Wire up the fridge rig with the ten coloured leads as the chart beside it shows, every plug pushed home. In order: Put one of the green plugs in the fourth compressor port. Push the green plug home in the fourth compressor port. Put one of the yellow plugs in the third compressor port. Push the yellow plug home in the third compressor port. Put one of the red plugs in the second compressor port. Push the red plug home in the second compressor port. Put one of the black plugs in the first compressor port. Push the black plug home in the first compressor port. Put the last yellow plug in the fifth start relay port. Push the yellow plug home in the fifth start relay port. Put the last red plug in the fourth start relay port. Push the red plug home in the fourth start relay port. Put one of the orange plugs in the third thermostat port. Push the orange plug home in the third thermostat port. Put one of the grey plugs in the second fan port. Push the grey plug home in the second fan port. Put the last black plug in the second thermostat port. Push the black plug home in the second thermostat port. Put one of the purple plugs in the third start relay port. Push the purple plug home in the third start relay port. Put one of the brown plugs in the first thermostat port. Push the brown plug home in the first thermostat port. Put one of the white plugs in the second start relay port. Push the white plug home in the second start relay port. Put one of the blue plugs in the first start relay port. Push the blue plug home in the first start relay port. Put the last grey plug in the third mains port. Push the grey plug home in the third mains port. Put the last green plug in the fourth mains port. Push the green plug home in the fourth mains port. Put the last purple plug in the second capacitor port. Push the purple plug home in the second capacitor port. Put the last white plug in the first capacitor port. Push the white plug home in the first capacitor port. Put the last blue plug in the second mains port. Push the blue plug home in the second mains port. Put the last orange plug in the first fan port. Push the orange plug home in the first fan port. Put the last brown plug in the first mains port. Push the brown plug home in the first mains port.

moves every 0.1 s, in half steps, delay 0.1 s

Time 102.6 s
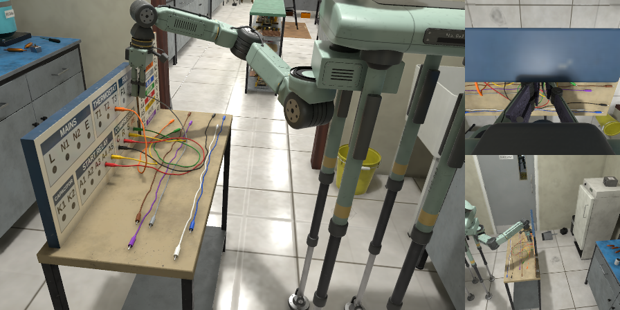C528 R429599548487599501510500599010e517565581

R498500502500502500510
R500500502500500500508
hold
hold
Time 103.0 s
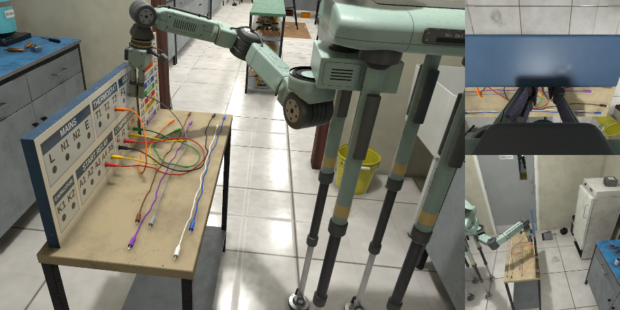C528 R429600548486599502511500599018e517565581

R504500499
R525506501
R545512500e538502522
R536510504e532500517
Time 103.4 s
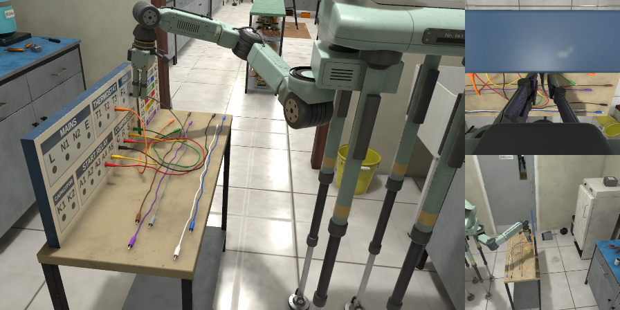C528 R432600548486599502511499599018e519565582

R510502506
R491500504498498500500
R480500502
R472500502502500508500
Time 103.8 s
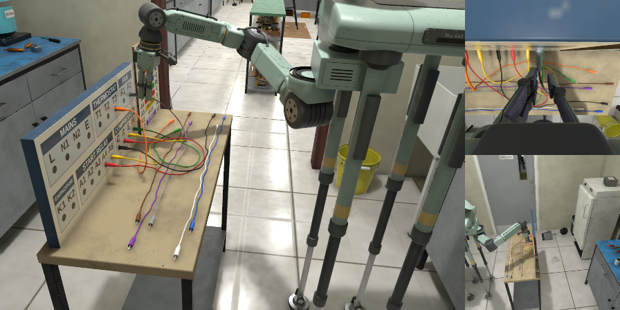C528 R434601549485599501510500599018e523565584

R466502503501500514500
R464500506501502514500
hold
hold
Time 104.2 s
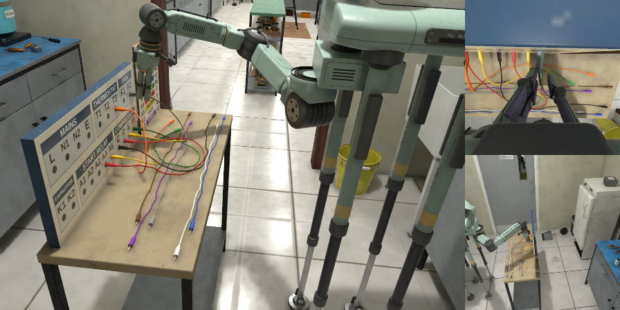C528 R433601549483599502509500600019e522567584

R485500499
R503496495e523494509
R517480492e526486509
R530462498e528480506
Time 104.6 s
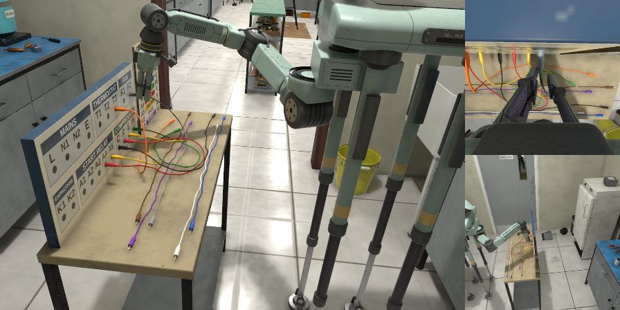C528 R434601548481598502510500600018e523566585

R548450514498510502500e543476511
R563448535498522500500
R570466567500538498500
R572490595498552498500e585492522
